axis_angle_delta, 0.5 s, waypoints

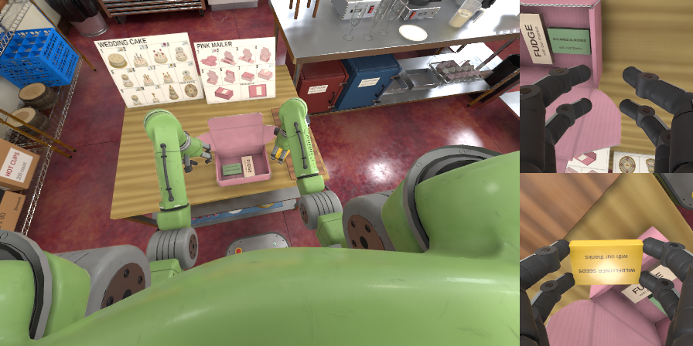R 492 -176 915, 1 0 -100, -73 68 -1, 64, tips 18 -40 147, 18 40 146, -18 40 146, -18 -40 147. L 490 165 981, 17 -11 -98, 4 99 -10, 29, tips 18 22 147, 18 -22 147, -18 -22 147, -18 22 147. Base. Camera 115 11 1600, 40 -9 -91, -19 -98 2

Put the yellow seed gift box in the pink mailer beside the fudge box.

right position: 1.3 7.8 -1.8; rotation: 0.00 0.00 1.00 33.8; gripper: 4.9; thumb: 0.0 0.9 -0.1; index: 0.0 -1.3 -0.2; middle: 0.0 -1.3 -0.2; ring: 0.0 1.4 -0.2
left position: 0.0 0.0 0.0; rotation: -0.65 -0.76 0.07 0.1; gripper: 2.9; thumb: 0.0 0.0 0.0; index: 0.0 0.0 -0.1; middle: 0.0 0.0 0.0; ring: 0.0 0.0 0.0
base: 0.0 0.0 0.0
